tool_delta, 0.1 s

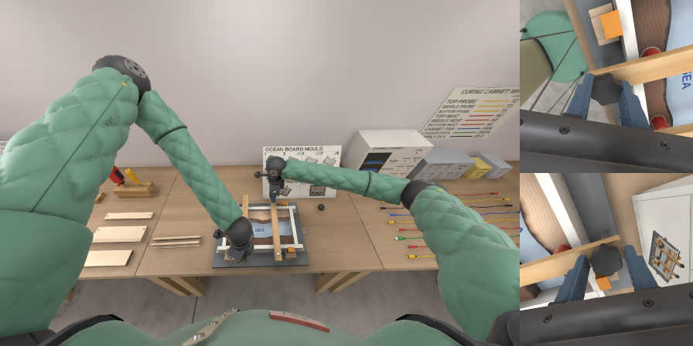R 68 719 525, 0 100 0, 6 0 100, 46. L -68 719 243, 0 100 0, 46 0 89, 32. Base. Head 0 46. Camera 831, 0 72 69, 100 0 0

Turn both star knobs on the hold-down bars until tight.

R500500501500500500500 L498501500500500500514 B500500500 E500499
